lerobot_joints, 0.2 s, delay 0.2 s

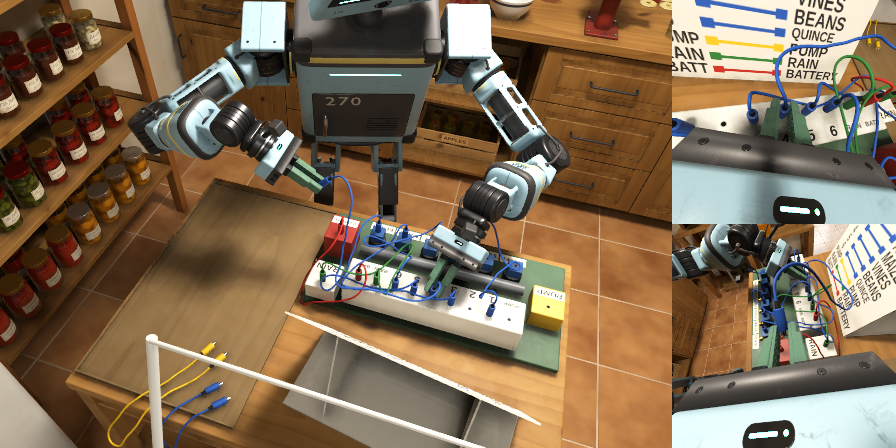R joints 87 52 -45 120 -84 59 -12, 485 -109 256, 28 81 -52, 95 -32 1, 13. L joints 79 37 -51 97 -124 56 9, 649 133 115, 61 -50 -61, -63 -78 1, 13. Torso joints 420. Base. Camera 1311 -75 1023, -68 0 -73, 0 100 1
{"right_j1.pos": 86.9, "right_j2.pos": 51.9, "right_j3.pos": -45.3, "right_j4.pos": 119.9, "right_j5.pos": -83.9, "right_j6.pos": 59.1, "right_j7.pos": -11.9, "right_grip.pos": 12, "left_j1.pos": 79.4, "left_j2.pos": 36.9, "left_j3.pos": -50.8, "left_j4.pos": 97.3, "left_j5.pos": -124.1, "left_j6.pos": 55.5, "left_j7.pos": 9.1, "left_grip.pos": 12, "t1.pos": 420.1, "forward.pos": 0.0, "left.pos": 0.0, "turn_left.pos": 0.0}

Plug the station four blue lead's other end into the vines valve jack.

{"right_j1.pos": 87.0, "right_j2.pos": 51.8, "right_j3.pos": -45.3, "right_j4.pos": 119.6, "right_j5.pos": -83.8, "right_j6.pos": 59.2, "right_j7.pos": -12.1, "right_grip.pos": 0, "left_j1.pos": 78.8, "left_j2.pos": 36.6, "left_j3.pos": -51.2, "left_j4.pos": 96.3, "left_j5.pos": -124.2, "left_j6.pos": 55.0, "left_j7.pos": 8.6, "left_grip.pos": 0, "t1.pos": 419.7, "forward.pos": 0.1, "left.pos": -0.1, "turn_left.pos": 0.0}
